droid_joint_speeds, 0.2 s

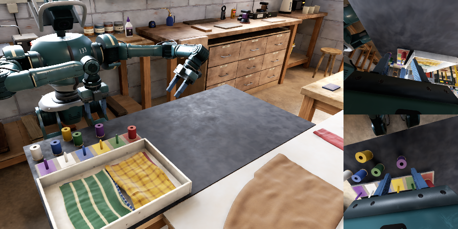R joints 98 16 -86 103 -81 94 -94, 385 0 119, -1 0 -100, -2 100 0, 55. L joints 89 64 -76 77 127 -96 -77, 479 325 170, -7 -64 -76, 100 -10 0, 58. Torso joints 287. Base. Camera 1314 -293 651, -70 51 -50, 58 81 2

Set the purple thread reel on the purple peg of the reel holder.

[-0.22, -0.04, -0.19, 0.11, -0.26, -0.21, 0.12, 0.50, 0.00, 0.00, 0.00, 0.00, 0.00, 0.00, 0.00, 0.47, 0.000, 0.000, 0.000, 0.00]
